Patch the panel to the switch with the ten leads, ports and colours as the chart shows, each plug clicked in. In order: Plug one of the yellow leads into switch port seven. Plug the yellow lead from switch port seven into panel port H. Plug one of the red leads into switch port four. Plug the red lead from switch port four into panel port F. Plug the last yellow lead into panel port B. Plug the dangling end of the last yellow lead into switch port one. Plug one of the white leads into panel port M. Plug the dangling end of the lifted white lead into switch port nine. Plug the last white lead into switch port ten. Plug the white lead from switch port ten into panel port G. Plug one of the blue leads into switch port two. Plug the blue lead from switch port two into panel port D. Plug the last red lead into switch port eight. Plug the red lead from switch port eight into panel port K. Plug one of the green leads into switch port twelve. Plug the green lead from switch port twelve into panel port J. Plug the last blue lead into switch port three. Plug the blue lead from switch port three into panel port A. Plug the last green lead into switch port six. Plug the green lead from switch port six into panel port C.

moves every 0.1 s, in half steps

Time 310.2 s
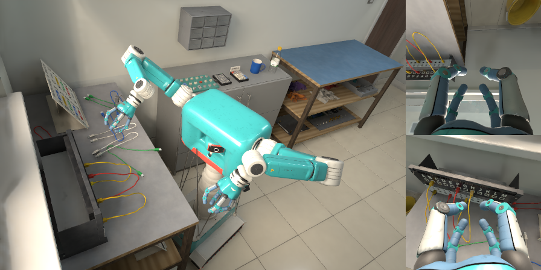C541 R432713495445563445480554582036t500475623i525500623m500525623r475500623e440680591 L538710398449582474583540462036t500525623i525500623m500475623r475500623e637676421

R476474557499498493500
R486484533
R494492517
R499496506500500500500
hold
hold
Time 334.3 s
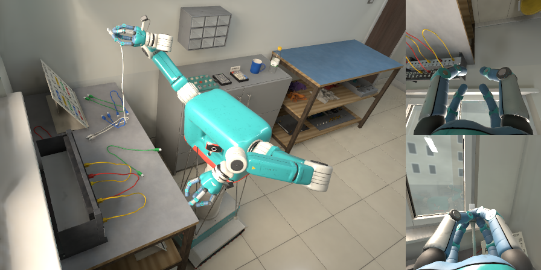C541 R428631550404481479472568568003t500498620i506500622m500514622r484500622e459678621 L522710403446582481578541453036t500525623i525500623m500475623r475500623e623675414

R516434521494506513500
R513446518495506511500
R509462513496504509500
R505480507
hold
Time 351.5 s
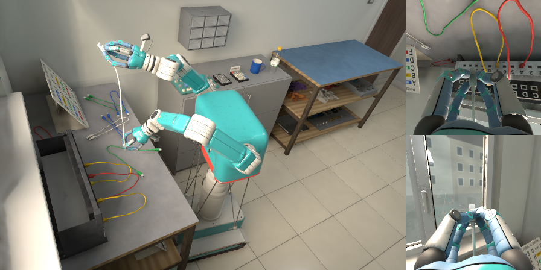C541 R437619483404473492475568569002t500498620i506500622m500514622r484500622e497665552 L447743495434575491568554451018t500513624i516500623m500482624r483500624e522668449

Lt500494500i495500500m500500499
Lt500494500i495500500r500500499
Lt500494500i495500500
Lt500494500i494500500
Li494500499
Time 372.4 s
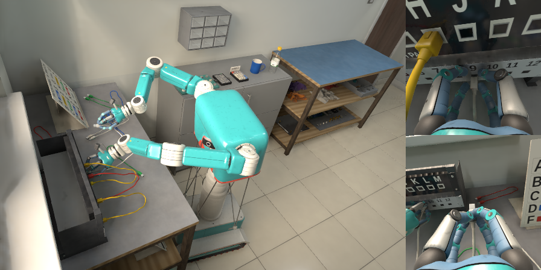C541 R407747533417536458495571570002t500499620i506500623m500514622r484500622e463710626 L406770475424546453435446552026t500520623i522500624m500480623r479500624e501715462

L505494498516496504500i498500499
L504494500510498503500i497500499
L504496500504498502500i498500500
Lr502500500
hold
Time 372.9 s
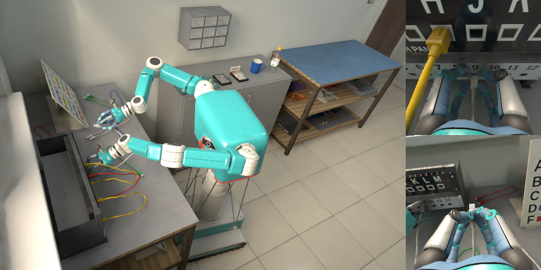C541 R407747533417536458495571570002t500499620i506500623m500514622r484500622e463710626 L407769475425548455434440546026t500520623i520500623m500480623r480500623e501714459

hold
Lr502500499
hold
hold
L500500500498504504500
L501504503498508508500t500495500i496500500m500504500r501500500e500498496
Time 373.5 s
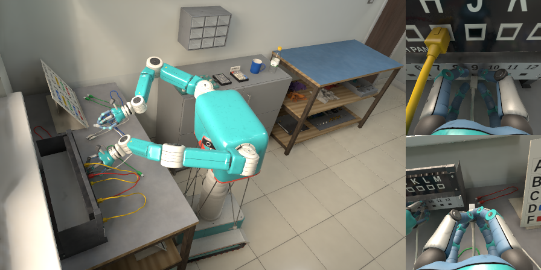C541 R407747533417536458495571570002t500499620i506500623m500514622r484500622e463710626 L407770475423546456436440548026t500520623i520500623m500480623r481500623e501714459

L502508501498508508500t500494500i495500500
L502504501499506506500t500494500i495500500m500504500r499500500
L502502501t500494500i494500500m500499500
L502500501t500494500i494500500
L501500503t500494500i494500500
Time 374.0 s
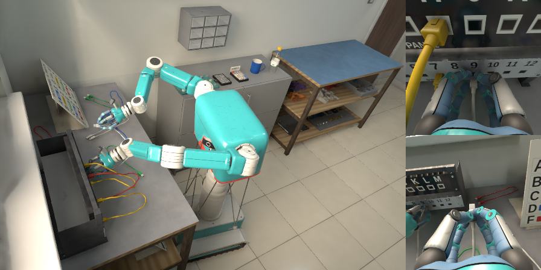C541 R407747533417536458495571570002t500499620i506500623m500514622r484500622e463710626 L407771475420544459440438550015t500510624i512500624m500482623r480500623e501714458

Lt500494499i494500499
L502498501t500494499i494500499
Lt500499499i494500499
Li494500500
Lt500494497i492500496m500507497r507500498
Lt500485492i482500487m500518491r518500492
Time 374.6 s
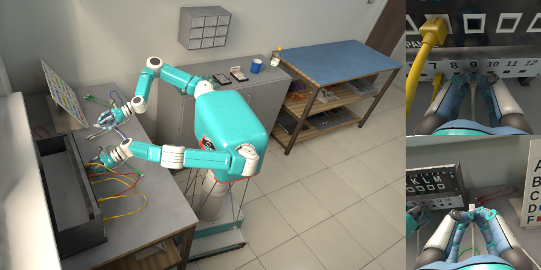C541 R407747533417536458495571570002t500499620i506500623m500514622r484500622e463710626 L407771475420543459440438550012t500507623i507500625m500482623r481500623e501714458

Lt500479486i472500477m500528483r527500484
Lt500475480i467500468m500532476r531500477
Lt500474478i465500465m500533473r533500473
Lt500475479
Lr533500474
Li466500466
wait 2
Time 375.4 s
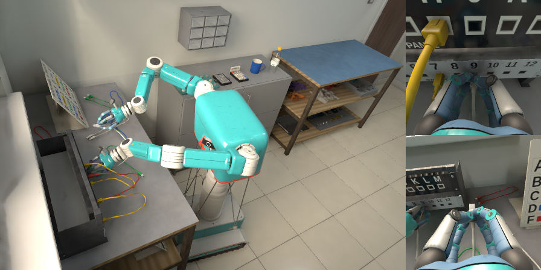C541 R407747533417536458495571570002t500499620i506500623m500514622r484500622e463710626 L407771475420543459441437550005t500504622i506500623m500485622r484500622e501714458

L500502500501498503500
L497502501500494504500
L496502500500494504500t500476480
L496504498502494505500
L495502497
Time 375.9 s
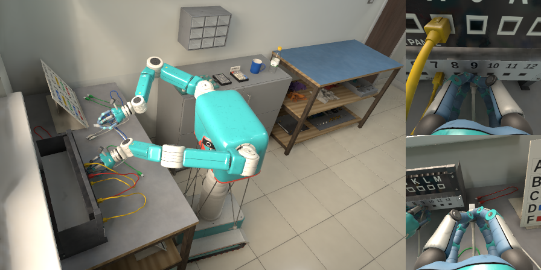C541 R408746533417536458495571570002t500499620i506500623m500514622r484500622e463710626 L407771476420540456441434547004t500503621i506500623m500485621r484500622e501716460

hold
R500498500 L494502495
L493502496
hold
L491502496
hold
L491504496
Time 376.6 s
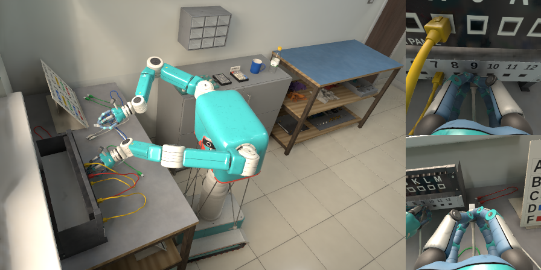C541 R408746533417536458495571570002t500499620i506500623m500514622r484500622e463710626 L407771476420540455441434547004t500503621i506500623m500485621r484500622e501716461

L491504496
L492504494
L490504493
L488504492
L485504490
L481504488
L479506488m500533474
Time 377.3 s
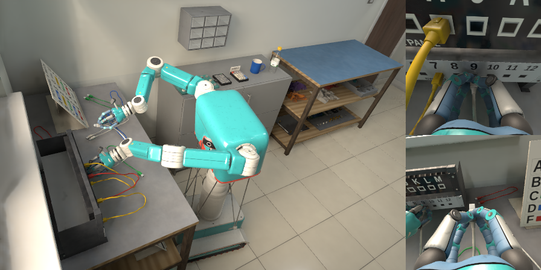C541 R408746533417535458495571570002t500499620i506500623m500514622r484500622e463710626 L406771475420540455441434547004t500503621i506500622m500485621r484500622e501717461

L479506485
L484506488i466500467
L484506488
hold
L483506489
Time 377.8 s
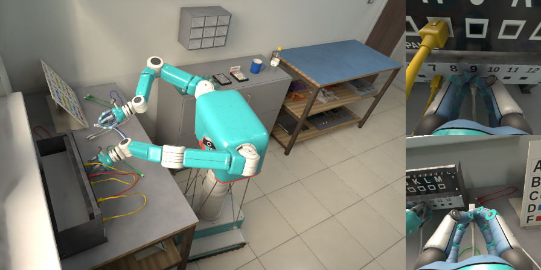C541 R408746533417535458495571570002t500499620i506500623m500514622r484500622e463710626 L405771475420540455441434547004t500502621i506500622m500485621r484500622e501717461

hold
hold
hold
hold
L483508489
hold
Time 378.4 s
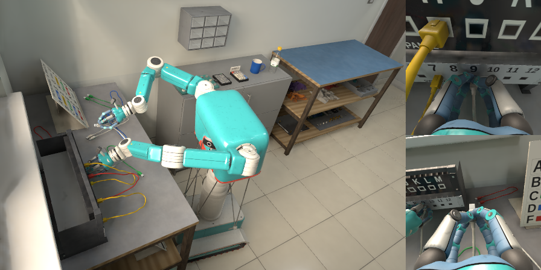C541 R408746533417535458495571570002t500499620i506500623m500514622r484500622e463710626 L405771475420540455441434547004t500502621i506500622m500485621r484500622e501718461

L484508488
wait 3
L483506489
hold
L485506490
L488506492
L494506495
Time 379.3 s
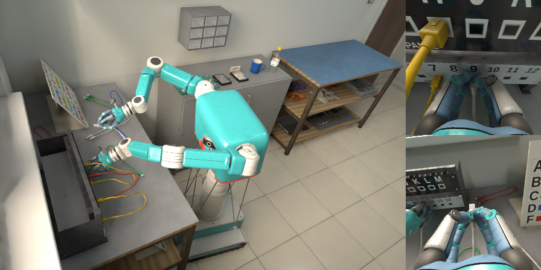C541 R408746533417535458495571570002t500499620i506500623m500514622r484500622e463710626 L405771475420540455441434547004t500502621i506500622m500485621r484500622e501717461

L499504497
hold
hold
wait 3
L502502501
L504500502t500478482m500533474
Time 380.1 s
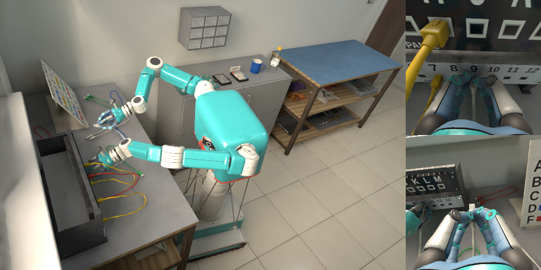C541 R408746533417536458495571570002t500499620i506500623m500514622r484500622e463710626 L405771475420539455441434547004t500502621i506500622m500485622r484500622e501717461

L501500503t500486489i475500479m500525483r526500483
Lt500504498i497500494m500508495r509500495
L499500502t500517502i514500500m500495501r496500501
Lt500518503i515500501m500493502r494500502
L502498501m500492502r493500502
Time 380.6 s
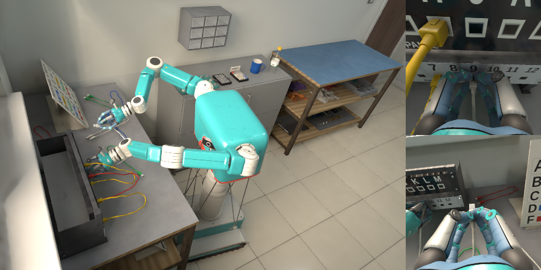C541 R407747533417536458495571570002t500499620i506500623m500514622r484500622e463710626 L405771475420540455441434547020t500515622i514500622m500482622r481500622e501717461

L504500502m500494502
L505496503t500505501m500498500r498500500
L511492505r501500500
L525488512m500501500r501500500
L539482520t500499500m500501500
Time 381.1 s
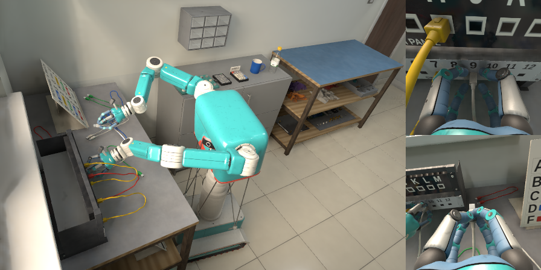C541 R407747533417536458495571570002t500499620i506500623m500514622r484500622e463710626 L408771477420540455441434547032t500523623i521500623m500477623r478500623e501715460

L551474528t500499500
Re501500498 L557464533e505452498
L564454537
L570448539498498499500
L573444541
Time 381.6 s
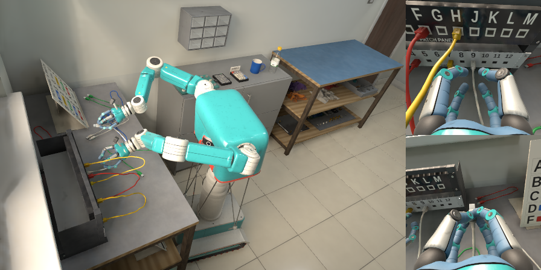C541 R407747533417536458495571570002t500499620i506500623m500514622r484500622e463710626 L424761486420540455441434547030t500522623i521500623m500478623r478500623e503702459

R502496496 L572440540t500503500i503500500m500497500r497500500
R509492478 L568436529501500498500
R514488453 L559436507501500494500i503500500
R519486422498498499500 L539432457504500488500
R520484401 L522428415507500486500
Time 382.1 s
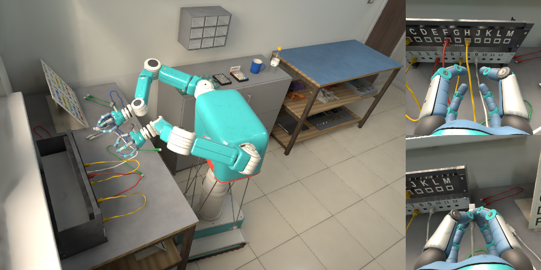C541 R410745523417536457495572570002t500499620i506500623m500514622r484500622e460710617 L439744488422544456438436546036t500524623i524500623m500475623r475500623e508687453

R507490405 L519430404507500486500
R490500426 L522440419505502489500e557458421
R471510450500500500500e493512447 L518454446504502493500
R461516465e496510462 L512472468503502495500
R462512477 L505482485
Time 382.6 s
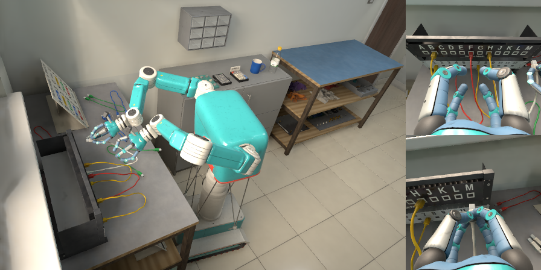C541 R405746505417536457495572569002t500499620i506500623m500514622r484500622e457712599 L444731469426553459433440544036t500525623i525500623m500475623r475500623e521677434

R473512487
R487504494
hold
R502496501
hold
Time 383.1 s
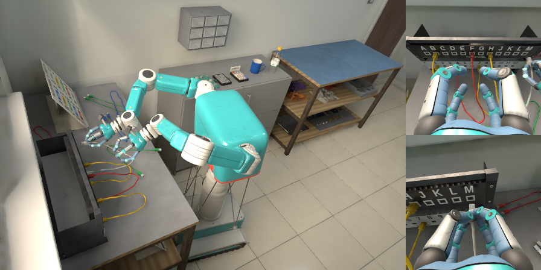C541 R401748503417536457495572570002t500499620i506500623m500514622r484500622e457714596 L444730469426553459433440544036t500525623i525500623m500475623r475500623e521677433

L502498501
hold
hold
hold
hold
